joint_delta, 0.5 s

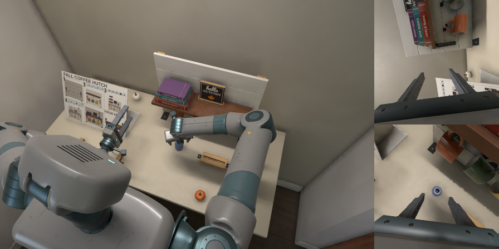R joints 81 8 -119 96 57 -55 73, 575 65 121, 26 16 -95, 51 -86 0, 78. L joints 36 61 -95 120 -61 -76 28, 568 330 249, 100 0 0, 0 0 -100, 80. Torso joints 844. Base. Camera 13 -217 1200, 52 22 -83, 36 -93 -2

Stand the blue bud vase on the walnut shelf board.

R491498500491489502504500 B500500500
